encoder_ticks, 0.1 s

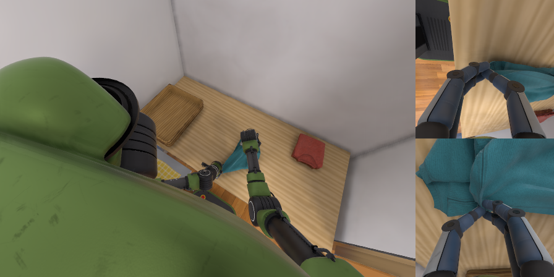R joints -33 16 71 -24 -54 -137, 555 53 54, 0 5 -100, -100 1 0, 0, tips 0 -7 145, 12 4 146, -12 2 147. L joints -46 -35 115 -47 -48 -105, 300 96 50, 21 -11 -97, 98 8 20, 0, tips 0 2 145, 12 0 146, -12 -5 147. Torso joints 738. Base. Camera 85 36 924, 38 25 -89, 55 -84 0
1672,2231,2860,1779,1439,488,0,0,-7,145,12,4,146,-12,2,147,1526,1653,3353,1514,1504,852,0,0,2,145,12,0,146,-12,-5,147,738,0,0,2048

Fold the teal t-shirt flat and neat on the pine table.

1670,2226,2872,1773,1427,499,0,0,16,132,12,-13,137,-12,-18,137,1526,1653,3353,1514,1503,852,0,0,-20,131,12,16,137,-12,14,137,738,0,0,2048
